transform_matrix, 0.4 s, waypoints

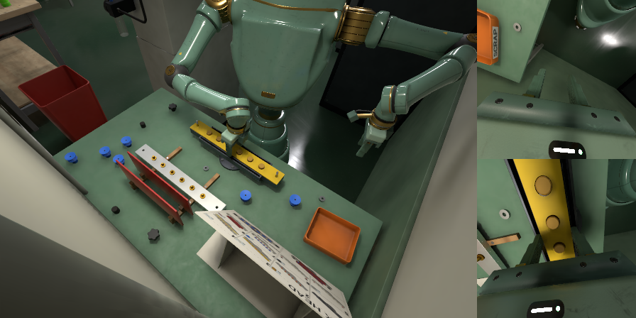R 404 -62 921, -2 -5 -100, -94 34 0, 55. L 342 374 1030, 0 0 -100, -100 8 0, 42. Base. Camera 955 120 1657, -56 -17 -81, -31 95 2
right matrix: -0.342 -0.939 -0.020 0.404 -0.938 0.343 -0.052 -0.062 0.056 0.001 -0.998 0.921; gripper: 0.055
left matrix: -0.080 -0.997 0.004 0.342 -0.997 0.080 -0.003 0.374 0.002 -0.004 -1.000 1.030; gripper: 0.042
base: 0.000 0.000 0.000

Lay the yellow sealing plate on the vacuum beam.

right matrix: -0.342 -0.939 -0.020 0.405 -0.938 0.343 -0.052 -0.062 0.056 0.001 -0.998 0.920; gripper: 0.080
left matrix: -0.080 -0.997 0.004 0.341 -0.997 0.080 -0.002 0.374 0.002 -0.004 -1.000 1.030
